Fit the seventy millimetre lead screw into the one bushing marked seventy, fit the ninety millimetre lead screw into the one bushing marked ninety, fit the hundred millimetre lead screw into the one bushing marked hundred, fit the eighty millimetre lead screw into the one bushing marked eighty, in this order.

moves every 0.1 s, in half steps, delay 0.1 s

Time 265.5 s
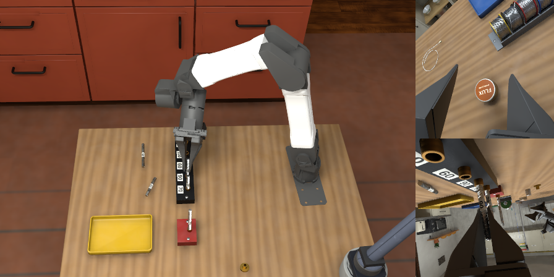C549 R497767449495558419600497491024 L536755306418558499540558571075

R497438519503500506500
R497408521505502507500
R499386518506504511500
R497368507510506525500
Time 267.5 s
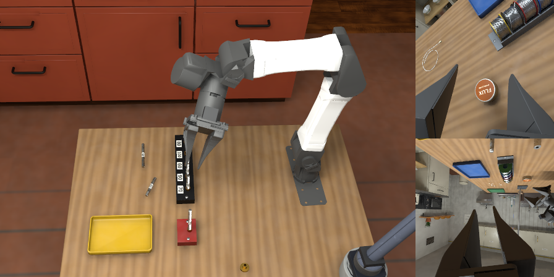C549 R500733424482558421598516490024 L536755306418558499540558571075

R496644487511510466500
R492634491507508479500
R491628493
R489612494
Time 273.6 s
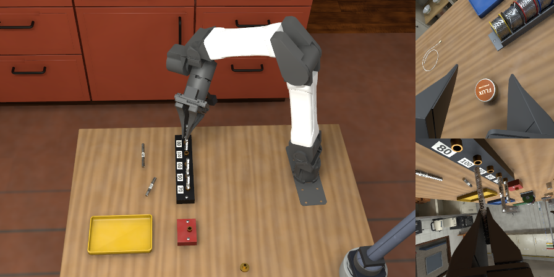C549 R495759469475562426595499468007 L536755306418558499540558571075

hold
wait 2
R499520496
hold
R499520494
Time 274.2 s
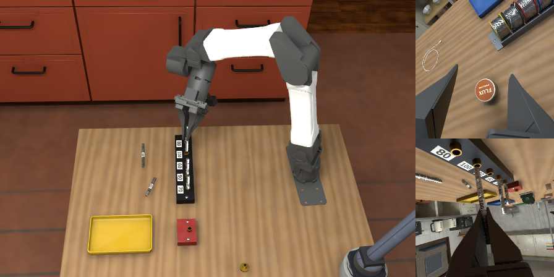C549 R495760469476563426595499468007 L536755306418558499540558571075

R501522494502494498500
hold
R501520496
hold
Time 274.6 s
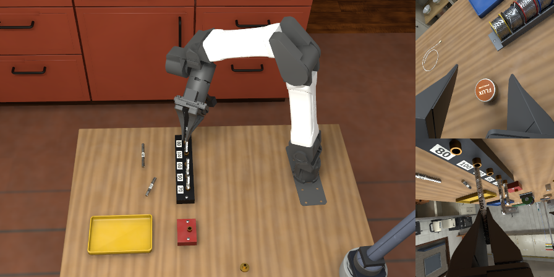C549 R495760468476563426595499468007 L536755306418558499540558571075

hold
R501522496
R501524496501496496500
R501528496
R504532497
R509536503505496491500
R513538506509496490500
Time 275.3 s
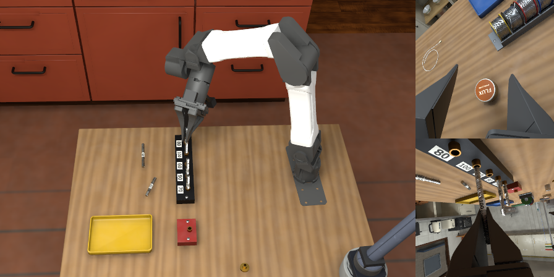C549 R495761468477563426595498469007 L536755306418558499540558571075

R511536506
R509534505507496493500
R509532505505498493500
hold
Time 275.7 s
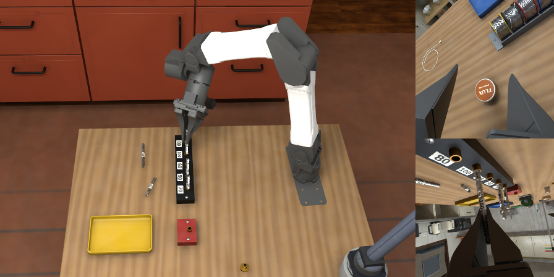C549 R495762468478563426595498470007 L536755306418558499540558571075

R509528505
hold
hold
R506530509503500495508
R504536513501500496500
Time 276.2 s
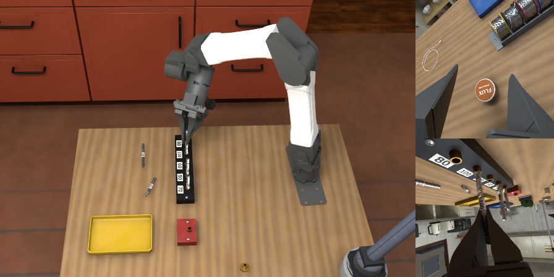C549 R495763468478564426595498470007 L536755306418558499540558571075

R504544513
R506548513
R508546513503498495500
R508542513505498495500
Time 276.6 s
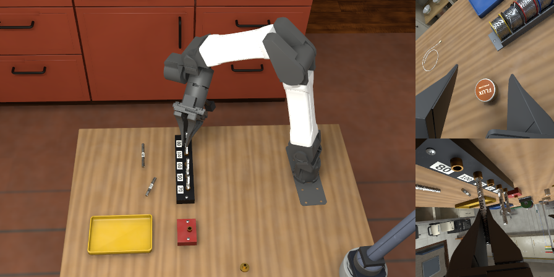C549 R495765468478563426595497469007 L536755306418558499540558571075

R508538511505498495508
hold
R506532509504498497500
R503526506502498500500
R503524506
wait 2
R505512505502498498517
R505496507501498496500
R505468507502500500500
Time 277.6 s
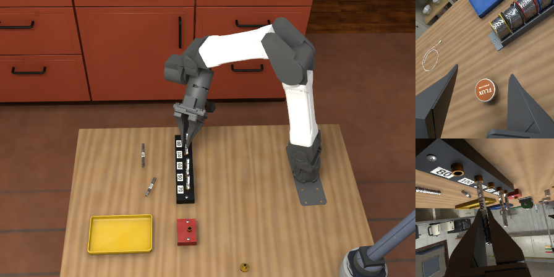C549 R495766468478563426595497469021 L536755306418558499540558571075

R504438510505500503500
R502408512505500505500
R498384511
R481370497501500506500
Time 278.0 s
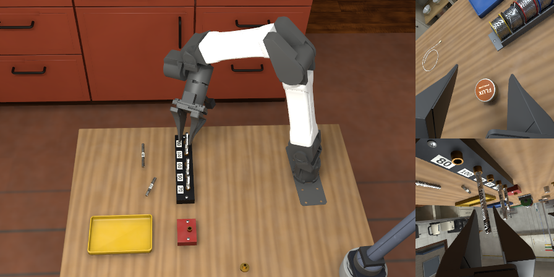C549 R494761469478563426595497469024 L536755306418558499540558571075

R464374482498500502500
R454404477506496499500
R450444480518492497500
R454488481531486493500
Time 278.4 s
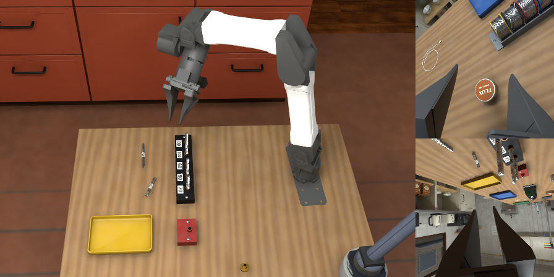C549 R486741468474564428596508472024 L536755306418558499540558571075

R456520491547484490500
R449532498563484491500
R438530504578484495516
R425530513591486499500
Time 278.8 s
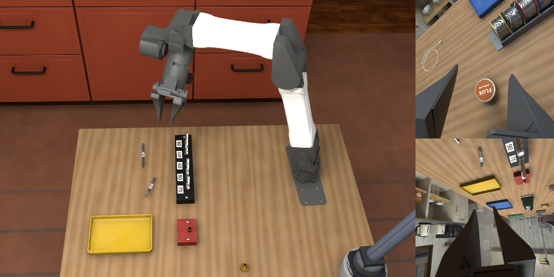C549 R480743464483579441598510485029 L536755306418558499540558571075

R418534522600490502500
R422544529605494499500
R429550536607498498500
R438556543609500496500
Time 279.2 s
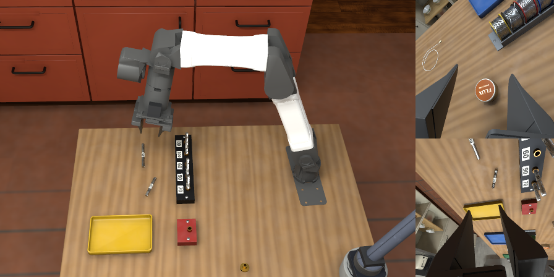C549 R472747462488595472599513499040 L536755306418558499540558571075

R449558545608500494500
R463564545604500491500
R477566542599498487500
R484560537587496489500
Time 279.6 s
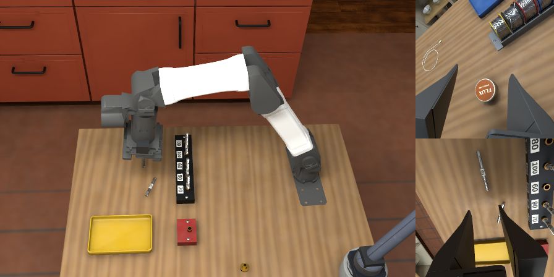C549 R468757464495598517600504508040 L536755306418558499540558571075

R489550532574496492500
R494546527556496495500
R498546523540498495500
R499538516
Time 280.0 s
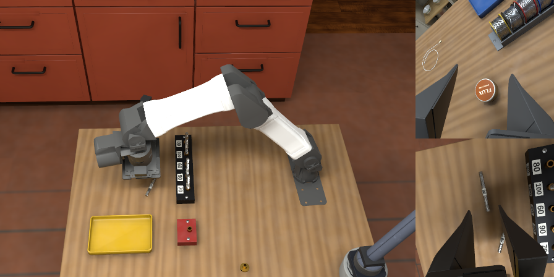C549 R467764467499588547599495512040 L536755306418558499540558571075

R498530511
hold
hold
hold
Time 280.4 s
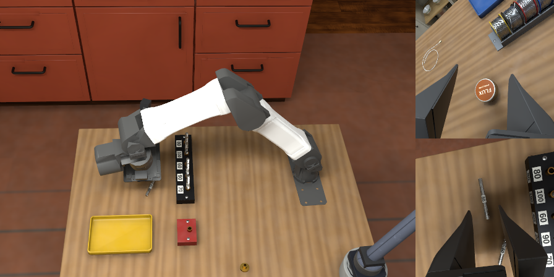C549 R467766469499585553599494511040 L536755306418558499540558571075

hold
R498532512504500497490
R496546525503500495500
R498566527497500494500
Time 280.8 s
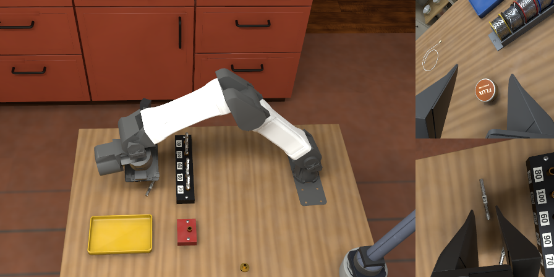C549 R467766469499585553599495511030 L536755306418558499540558571075

R499582520493498493500
R499590518
R499588508
R496580503
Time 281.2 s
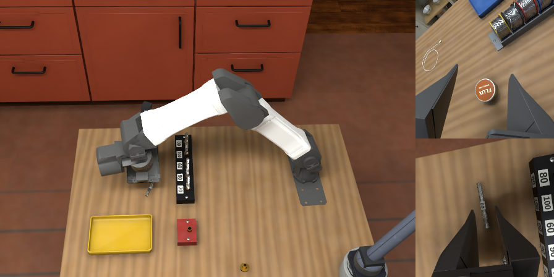C549 R467773472500585552599493511030 L536755306418558499540558571075

R494568499
R496558501
R498550502
R501548504
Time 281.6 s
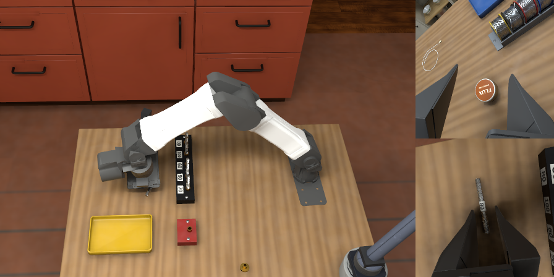C549 R467779472499586551599494511030 L536755306418558499540558571075

R503548504
hold
R503546504497500494470
hold
hold
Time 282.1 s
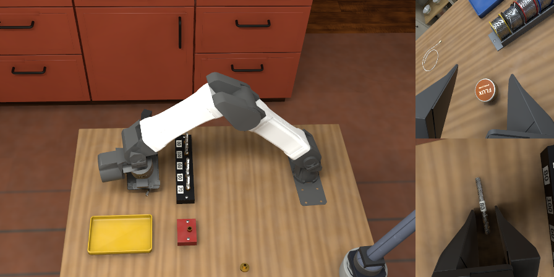C549 R466780472499586551599495512024 L536755306418558499540558571075

R511544504496500490500
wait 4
R505500503495500497500
R502462502494500501500
R513450506491502497500
R526444510486504498500
R520438511473508507500
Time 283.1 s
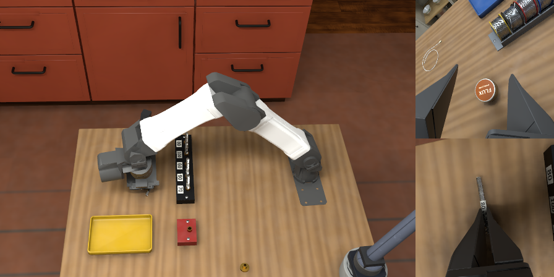C549 R466779472499586551599495512007 L536755306418558499540558571075

R512434508461512519500
R519438505445516523500
R531448503431520526500
R536458496419522526500
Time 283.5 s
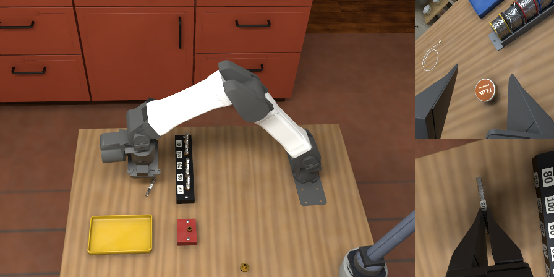C549 R468772474497592540600501506007 L536755306418558499540558571075

R535462490410524529500
R532464485406524530500
R529466479402524533500
R528466475400522533500
